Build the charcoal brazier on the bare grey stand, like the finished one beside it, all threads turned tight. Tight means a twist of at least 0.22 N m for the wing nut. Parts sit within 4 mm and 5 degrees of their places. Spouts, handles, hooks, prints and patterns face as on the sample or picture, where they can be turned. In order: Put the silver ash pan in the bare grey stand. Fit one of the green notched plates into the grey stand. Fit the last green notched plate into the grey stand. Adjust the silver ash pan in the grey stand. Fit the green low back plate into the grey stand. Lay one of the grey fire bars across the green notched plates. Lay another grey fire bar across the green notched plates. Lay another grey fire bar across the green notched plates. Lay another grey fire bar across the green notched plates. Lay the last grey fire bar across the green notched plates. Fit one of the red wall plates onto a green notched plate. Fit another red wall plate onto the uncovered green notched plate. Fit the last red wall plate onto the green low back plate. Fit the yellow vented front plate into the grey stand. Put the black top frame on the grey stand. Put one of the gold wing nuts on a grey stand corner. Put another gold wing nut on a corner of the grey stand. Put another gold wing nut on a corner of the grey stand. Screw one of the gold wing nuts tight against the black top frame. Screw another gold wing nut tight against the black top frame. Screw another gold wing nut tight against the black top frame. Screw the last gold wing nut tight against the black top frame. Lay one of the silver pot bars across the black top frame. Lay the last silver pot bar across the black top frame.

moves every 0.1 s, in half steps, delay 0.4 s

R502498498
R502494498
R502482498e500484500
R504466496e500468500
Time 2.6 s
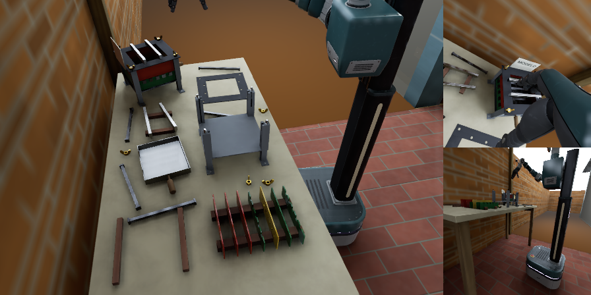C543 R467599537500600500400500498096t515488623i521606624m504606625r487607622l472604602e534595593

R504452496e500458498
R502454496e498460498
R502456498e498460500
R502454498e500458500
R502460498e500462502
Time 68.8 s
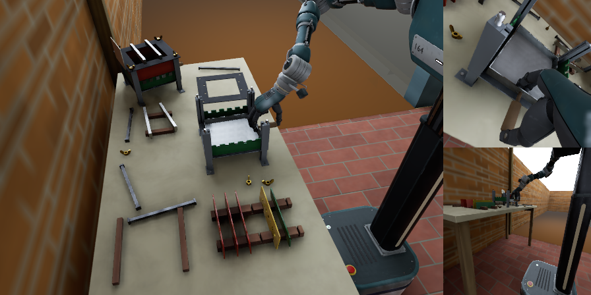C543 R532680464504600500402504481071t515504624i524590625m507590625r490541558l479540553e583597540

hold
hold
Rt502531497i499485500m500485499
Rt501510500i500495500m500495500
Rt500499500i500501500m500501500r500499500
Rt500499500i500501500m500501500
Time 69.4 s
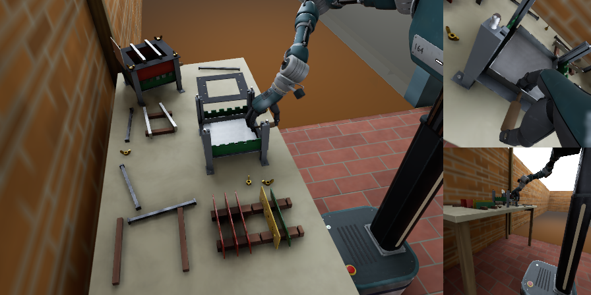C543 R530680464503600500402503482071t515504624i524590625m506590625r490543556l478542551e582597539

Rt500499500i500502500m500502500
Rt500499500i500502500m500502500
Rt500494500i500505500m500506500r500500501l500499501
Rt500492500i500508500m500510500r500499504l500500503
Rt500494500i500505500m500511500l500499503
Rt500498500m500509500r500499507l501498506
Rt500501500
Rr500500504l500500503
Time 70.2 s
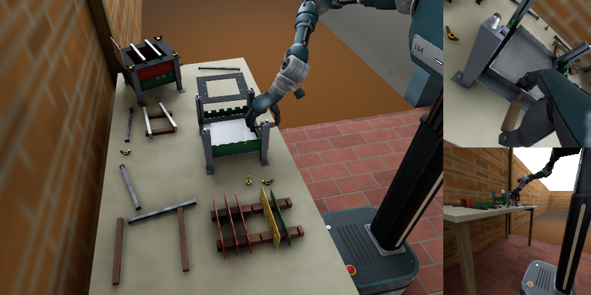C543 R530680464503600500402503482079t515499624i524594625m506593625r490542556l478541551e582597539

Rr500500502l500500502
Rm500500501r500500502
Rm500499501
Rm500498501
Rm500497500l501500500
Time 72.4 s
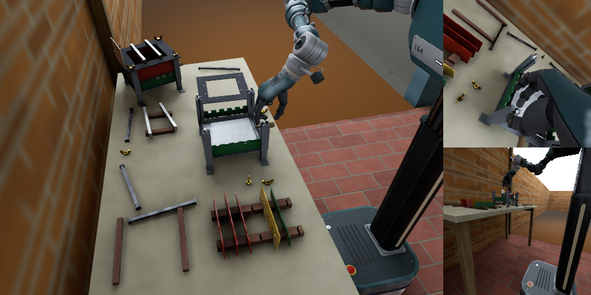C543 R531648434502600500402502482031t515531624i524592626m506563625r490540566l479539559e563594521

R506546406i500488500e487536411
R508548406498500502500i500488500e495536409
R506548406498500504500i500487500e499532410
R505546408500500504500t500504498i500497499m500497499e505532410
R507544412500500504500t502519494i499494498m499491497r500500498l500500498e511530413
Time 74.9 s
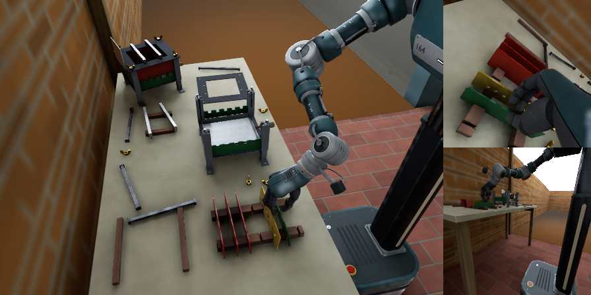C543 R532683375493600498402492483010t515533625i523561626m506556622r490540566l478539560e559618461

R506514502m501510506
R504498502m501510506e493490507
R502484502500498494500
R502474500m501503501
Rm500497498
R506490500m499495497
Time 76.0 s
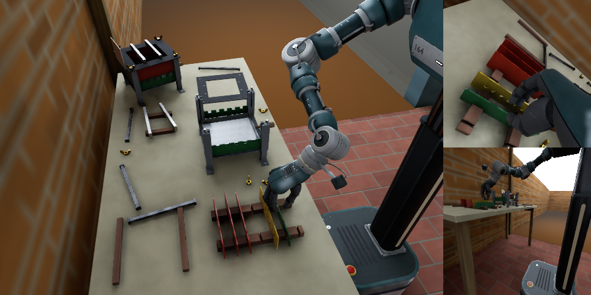C543 R533679375495600499402495482015t515532625i523561626m507564627r490540566l478539560e557616462

hold
hold
hold
hold
R502502498502500500500
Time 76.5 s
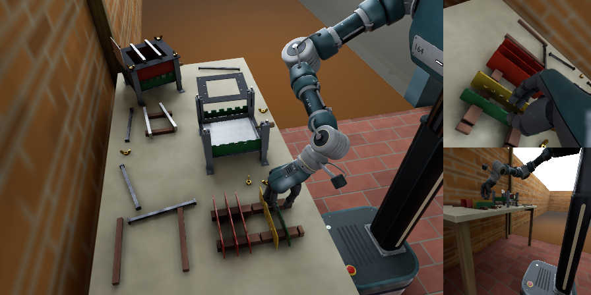C543 R533678375496600499402495482013t515532625i523561626m506561625r490540566l478539560e557616463

hold
R502500498
hold
hold
R502516498
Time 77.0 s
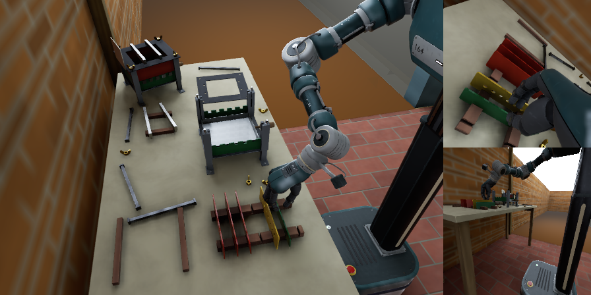C543 R533679375496600499402495482013t515532625i523561626m506561625r490540566l478539560e557616462

R504532498
R504540500
R502536500498502500500
R502522500
hold
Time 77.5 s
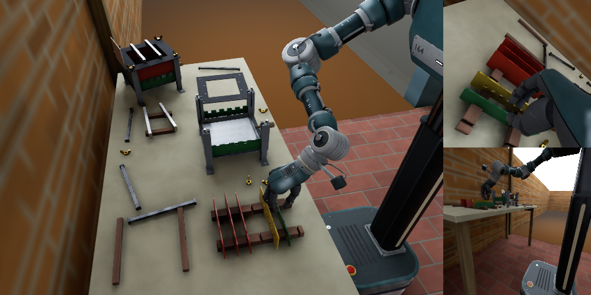C543 R533680375495600500402495482013t515532625i523561626m506561625r490540566l478539560e558617462

R496506500502500498500m501505502
R496504500m501506502
Rm501507502
Rt500502500i500498500m500504502
Rt500506500i500494500m500498502
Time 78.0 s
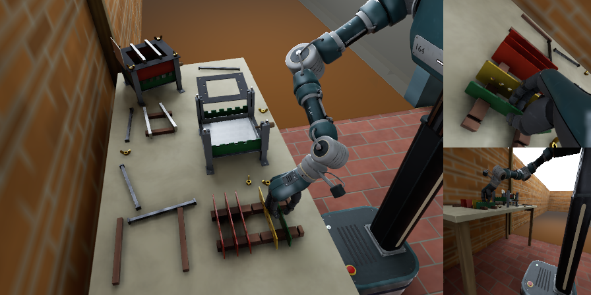C543 R534687375495600498402495482011t515532625i523561626m506557624r490540566l478539560e560620461

hold
Rt500506500i500493500m500496501
Rt500506500i500494500m500497500
Rt501512495i499494497m500495497r500500499l500500499
Rt503528486i497487493m499487491r500500497l501500497
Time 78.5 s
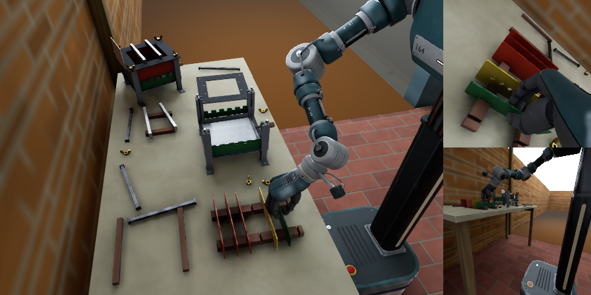C543 R534687375495600499402495482007t515534625i523559626m506556625r490540566l478539560e560620461

Rt506541474i495481488m498480486
R502498500t506541474i495481489r500500497l501501497
Rt506541475i495480490m496480488r500500497l501500497
R500484500t506540475m497479487r500500497l501500498e492488501
R500464500r500500497l500500498e486480505
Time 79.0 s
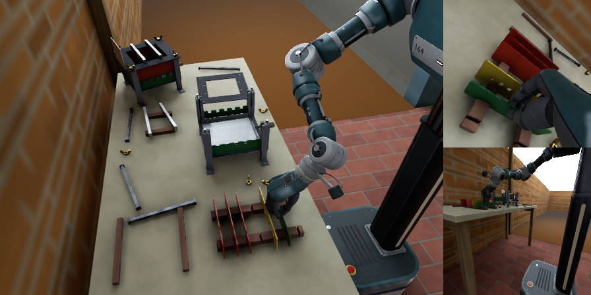C543 R533687375496600499402496482000t516539624i524552625m508552625r490540565l479539559e560620461

R495446510i495479489r500500497l500500498e481474516
R486434523e479470530
R470432544500500502500i495479489m497479486r500501498l500501498e476464548
R457436561e477460566
R448442574500500502500e482460577
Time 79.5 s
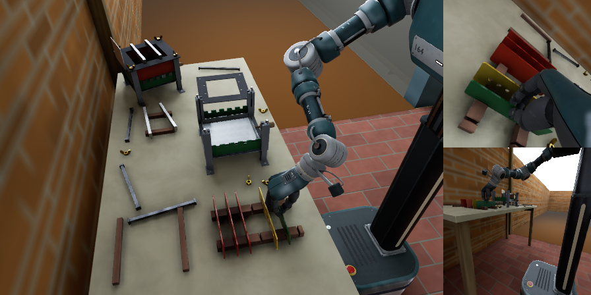C543 R533685375496600499402496482000t515541624i523552625m506552625r490540561l479539555e558618462

R445448580i494480489r500501499l500501499e487462581
R443456582500500502500e493464582
R441458582e498462578
R441460582500500502500r499501499
R443460582500500502500
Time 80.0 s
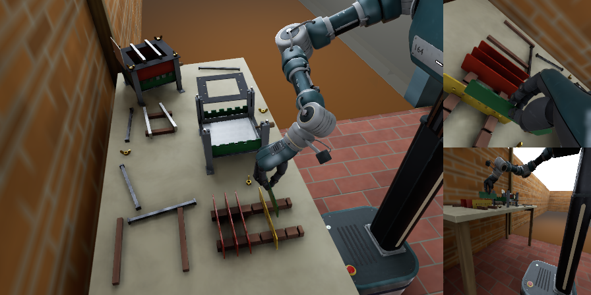C543 R524667388495600499402495482000t516541624i524552625m507552625r490541558l479541552e553609476

R443460582
R441460582500500504500e513466563
R441460582e515464559
R441460582e518468556
R441460582500500502500e518470550
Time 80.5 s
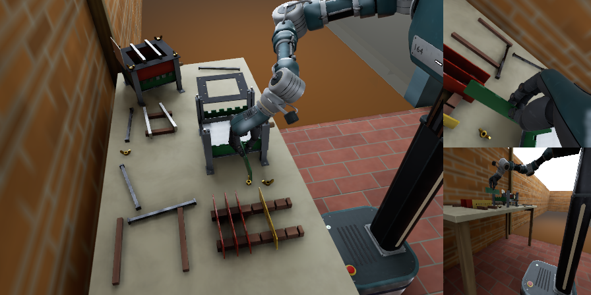C543 R507656411493600498402493482000t516541624i524552625m507552625r490542556l478541551e553600497

R443460582e519476544
R443464582502500504500e517478537
R443476580e516482531
R453490564500500502500e512492521
R466504547e509500513
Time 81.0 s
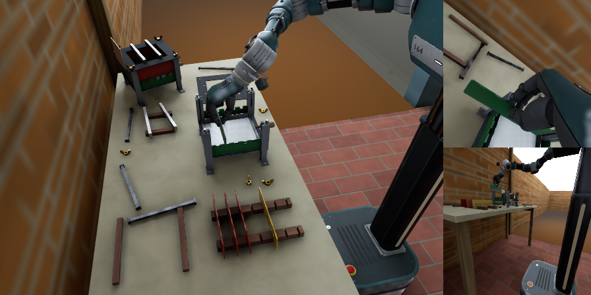C543 R491646433491600498402491482000t516541624i524552625m507552625r490542556l478541551e557591513

R484510525500500502500e505504506
Re502502502
hold
hold
hold
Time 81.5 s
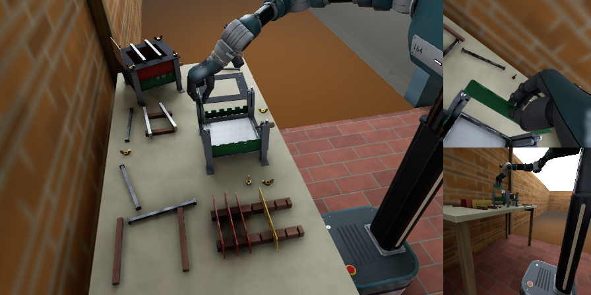C543 R477642452490599498402490482000t516541624i524552625m507552625r490542556l478541551e561587520

Rt507540475m497478485r500501499
hold
R504496498
hold
hold
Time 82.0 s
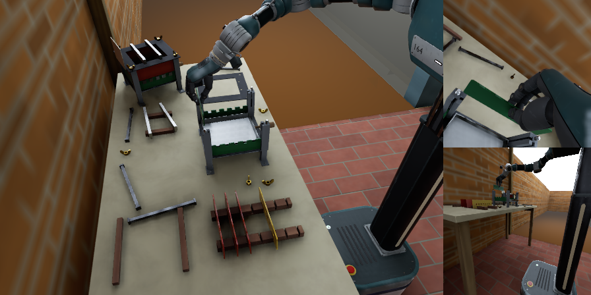C543 R476642453489599498402489482000t516541624i524552625m507552625r490542556l478541551e561587521

hold
R506504498500500504500
R508510501500500506500
R508514501500500506500
R506514498500500506500
R504516498
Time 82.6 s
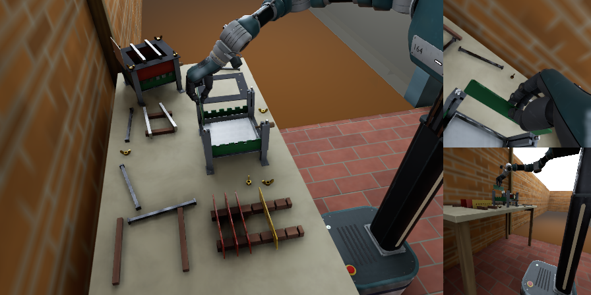C543 R476642454489599498402488482000t516541624i524552625m507552625r490543556l478541551e561587521

R504516498
R504516498
R504520498
R502526498
R502532498
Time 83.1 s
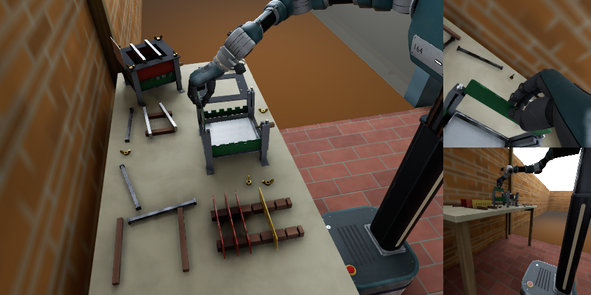C543 R477647454484599498403484482000t516541624i524552625m507552625r490543556l478541551e563590522

R504534498t506541475m498480488
hold
hold
hold
R504522500
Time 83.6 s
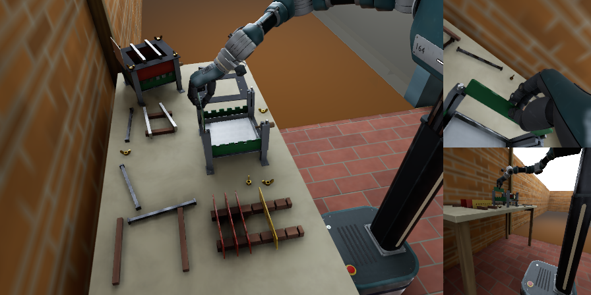C543 R477647454483598497403482482000t516541624i524552625m506552624r490543556l478541551e563591522

R504510500500500498500
R504500498
R504492498500500500500
R504490496
R506492496500500502500
R506494498
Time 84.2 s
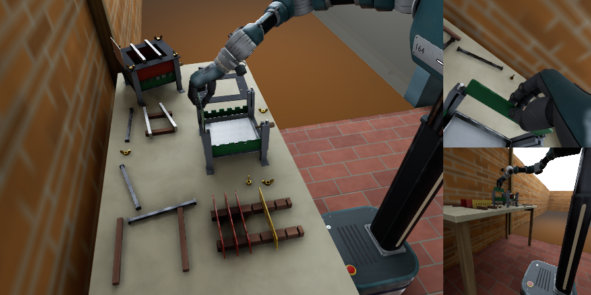C543 R477647454483598497403483482000t515541624i524552625m506552625r490543556l478541551e563591522

hold
hold
hold
R502498498502500498500
R502496498502502496500
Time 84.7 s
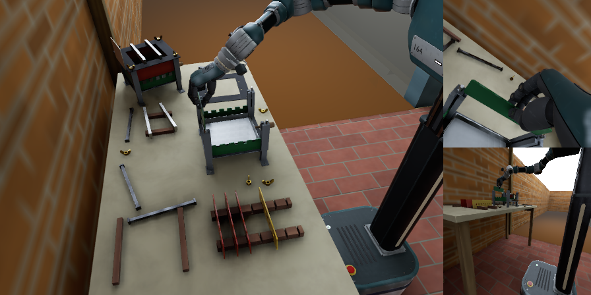C543 R477646454483598497403482482000t515541624i524552625m506552625r490543556l478541551e563591523

R502496498502502494500e491488491
R502498498504500494500m498479486
R502498496504500494500
R502496498502500494500
R502492498502502494500
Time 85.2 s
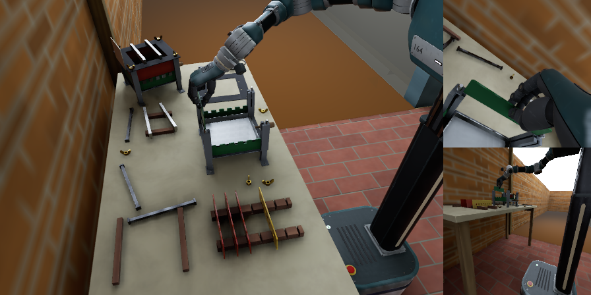C543 R477646454485599498403484483000t515541624i524552625m506552625r490543556l478541551e563591522

R504492500502502494500
R504494498
hold
hold
R502496498500500504500
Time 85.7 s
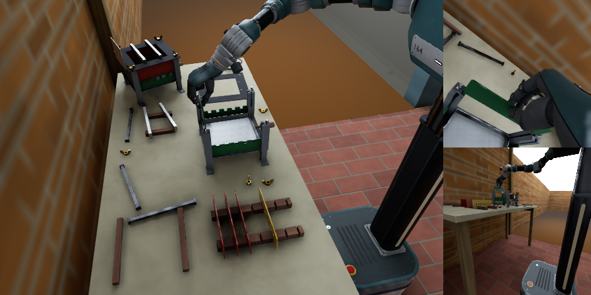C543 R477646454490600501402491483000t516541624i524552625m507552625r490543556l478541551e561588520

R504498498500500506500
R504502498500500506500
R504508498500500506500
R502512498
R502514500
R502514498
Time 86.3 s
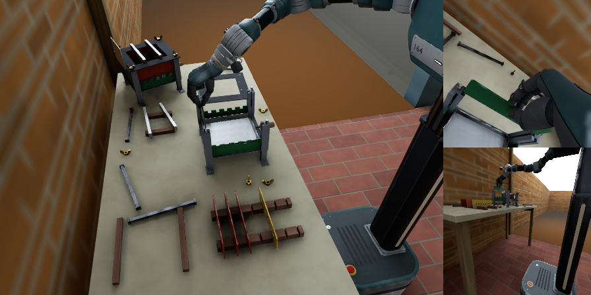C543 R477645454489599501402489483000t516541624i524552625m507552625r490543556l478541551e561588520

R504514498
R504508498
hold
hold
R502518498
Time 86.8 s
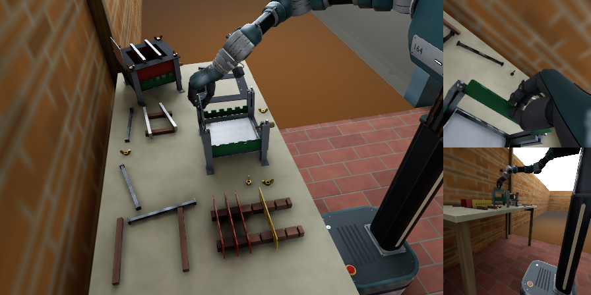C543 R477649454487599500402487483000t516541624i524552625m507552625r490543556l478541551e562590521

R502542498
R502558498
R502562496500500500500
R504564498e497526484
R502562498e497524484
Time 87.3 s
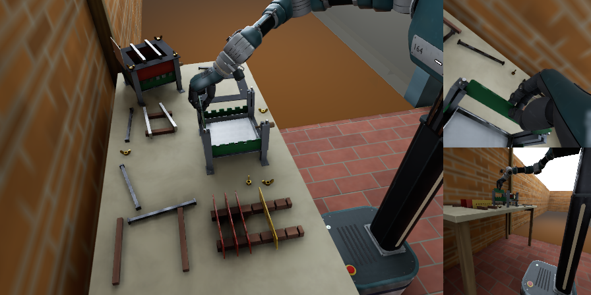C543 R477652454487599500402487483000t516541624i524552625m507552625r490543556l478541551e562592520

R502548498500500500500
R504540498
R504542498
R504542500
hold
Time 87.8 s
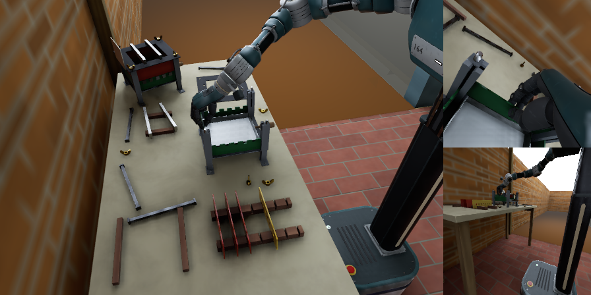C543 R477668454486599500402487483000t515540624i524551625m507551624r490543556l478541551e562599517

hold
R504524500
R504506500
R504490498
R504472498
R504456498
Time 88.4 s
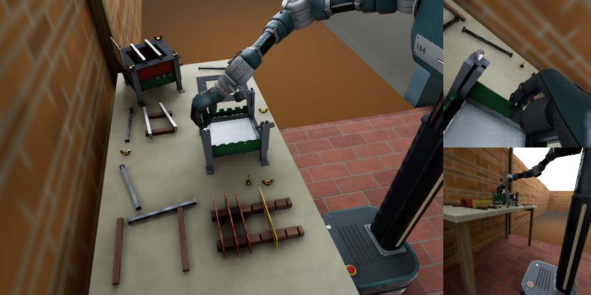C543 R477668454485599499402485484000t515540624i524551624m506551624r490543556l478541551e562600516

R504446498
R504448498e497472508
R502452498
R502454498
R504456498
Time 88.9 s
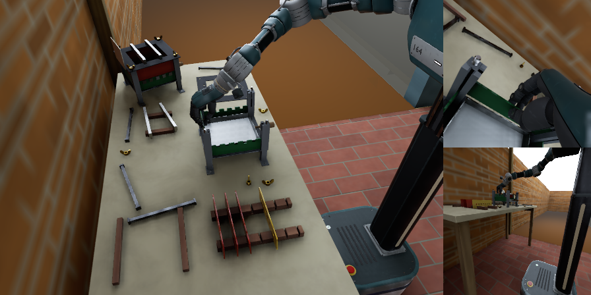C543 R477664454487599500402488483000t515540624i524551625m506552624r490543556l478541551e562598518

R502458498
R502462498
R502476498
hold
hold
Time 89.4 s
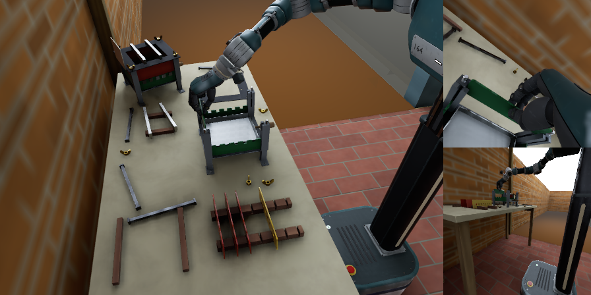C543 R477652454487599500402487483000t515540624i524551625m507552624r490543556l478541551e562592520

hold
R506498498500500502500
R508498499500500506500
R508498499501500508500
R506500498499500508500
R504506498500500506500
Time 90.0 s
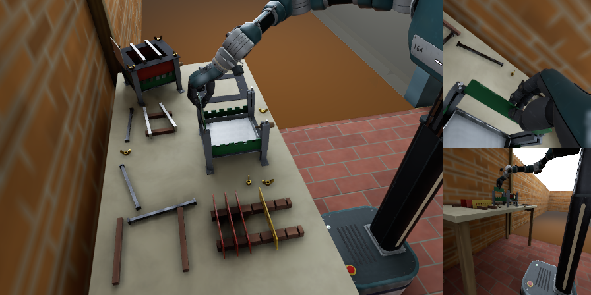C543 R477647454487599500402487483000t515540624i524551625m507552624r490543556l478541551e562590521

R504512498
R504514496
R502514498
hold
R504500498
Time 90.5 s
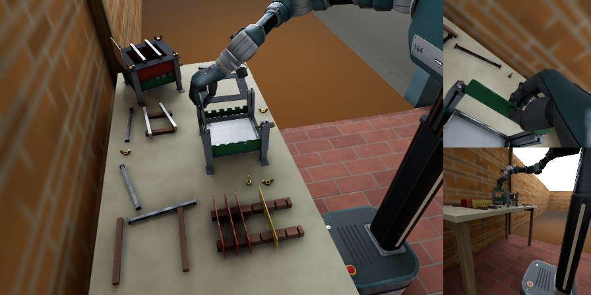C543 R478648454482598500403482484000t515540624i524551625m507552624r490543556l478541551e563591522

hold
hold
R502518498500502498500
R500542498502502494500e493512485
R500558498503500492500e491516481
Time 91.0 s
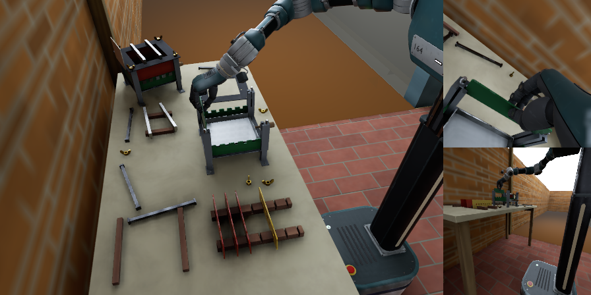C543 R478651454481598500403482483000t515540624i524552625m507552624r490543556l478541551e563593522

R500566498503498492500e492520479
R502566498502500494500e492524477
R502562498502500494500
R500548498
R504544500502500496500
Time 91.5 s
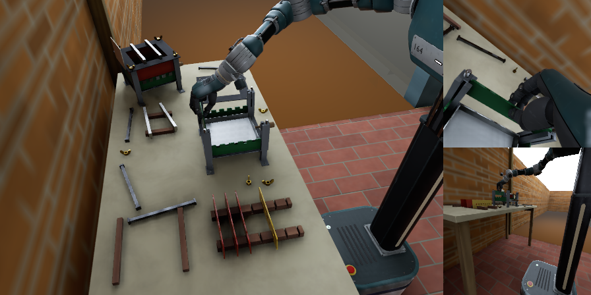C543 R477659454485599501402485484000t515540624i524552625m507552625r490543556l478541551e562595519

R504544500
R504544500
hold
hold
R504522500
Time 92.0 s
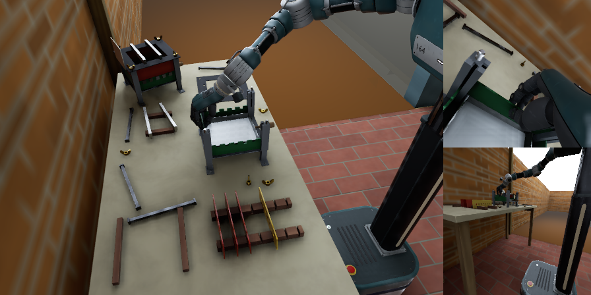C543 R477668454488599502402488484000t515540624i524551624m506551624r490543556l478541551e561599515

R504504500
R504488500
R504470500
R504454498
R504446498
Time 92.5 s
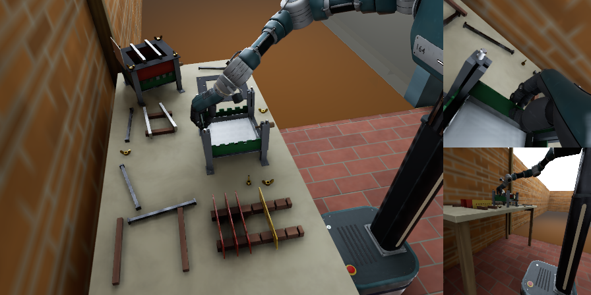C543 R477669454489599502402489484000t514540624i524551624m506551624r490543556l478541551e560599515

R504448498e497472508
R502452500
R502454498
R502456498
R502458498
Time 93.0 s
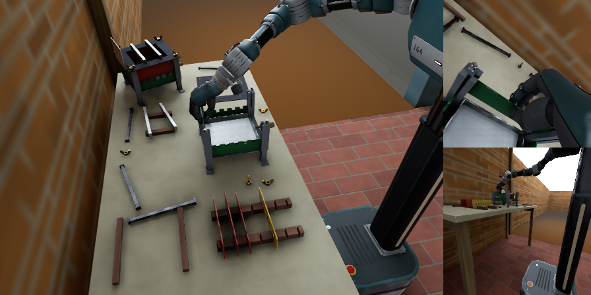C543 R477661454490599503402490484000t515540624i524551625m506552624r490543556l478541551e561596517

R504462498
R504476498
R502490498
hold
hold
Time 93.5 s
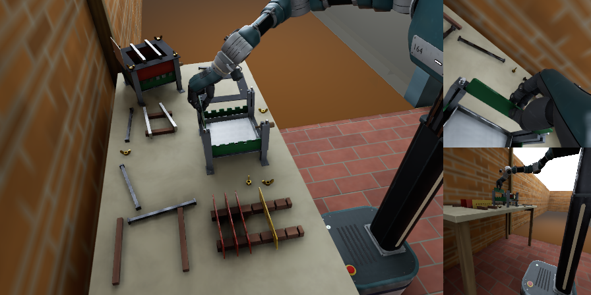C543 R477650454490599503402490484000t515540624i524551625m506552624r490543556l478541551e561590519

R502502496502500500500
R502506494504502500500
R502510496
R502512498
R502512500
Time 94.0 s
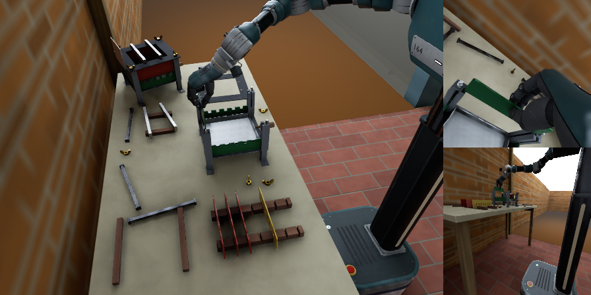C543 R477648454490599503402490484000t515540624i524551625m506552624r490543556l478541551e561589519

R504510498
R504506498
hold
R502498498
hold
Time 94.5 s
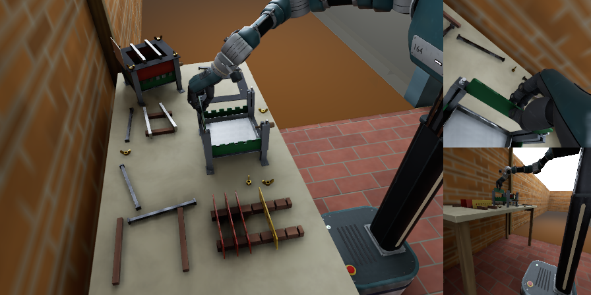C543 R477651454490599504402491484000t515540624i524551624m506552624r490543556l478541551e560591518

R502500498
R504518498
R504540498e499514492
R502558496e499522488
R502562496e499528486
R504564498e499530484
R504560498
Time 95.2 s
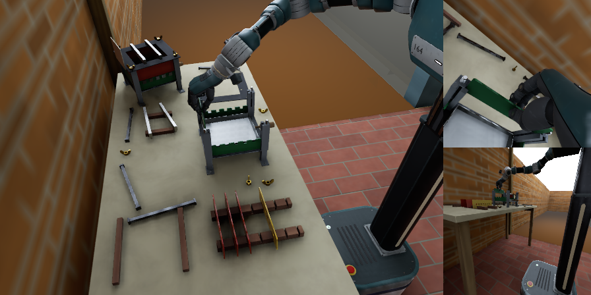C543 R477653454490599504402490484000t515540624i524551625m506552624r490543556l478541551e560592518

R502548498500500500500
R504542498
R504544500
R504544500
Rt508542474m498481488
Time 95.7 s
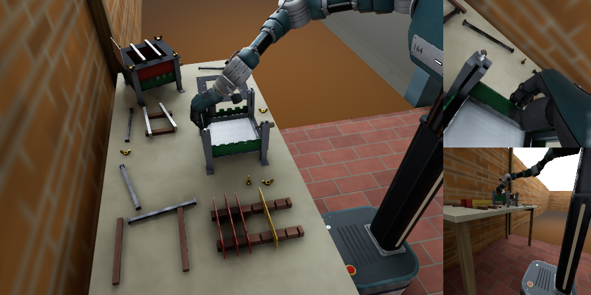C543 R477669454489599504402490484000t514540624i524551624m506551624r490543556l478541551e560598514

hold
R504536500
R504522500
R504504500
R504488500
R504470498
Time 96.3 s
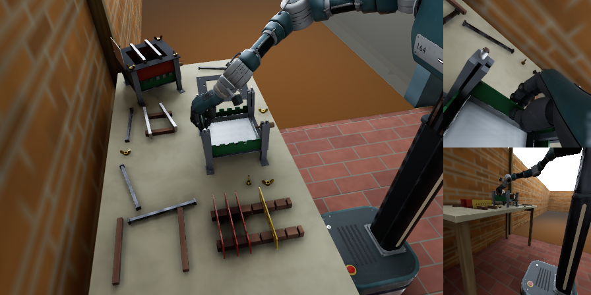C543 R477670453488599504402489484000t514540624i524551624m506551623r490543556l478541551e560600513

R504454498
R504444498e499474512
R504448498e495472508
R502452498
R502454500
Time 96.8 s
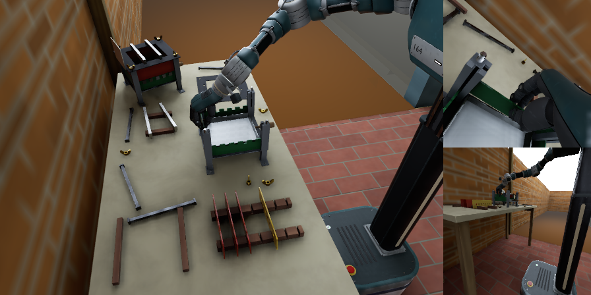C543 R477667453491599504402491484000t514540624i524551624m506551624r490543556l478541551e560598514

R504454498
R502456498
R502462498
R502476500
hold
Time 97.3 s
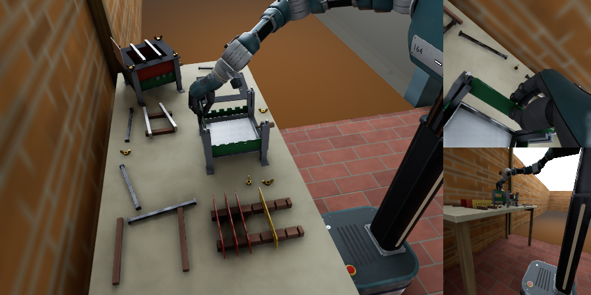C543 R477656454490599504402491484000t514540624i524551624m506551624r490543556l478541551e560592517

hold
hold
R504498496500500504500
R506498496500500506500
R508500497499502508500
R508500497501502508500
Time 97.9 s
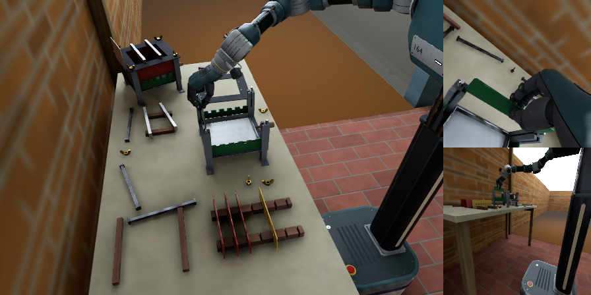C543 R477648454490599504402491484000t514540624i524551624m506551624r490543556l478541551e560589518

R506506498502500506500
R504514498
R502518498
R502516496
hold
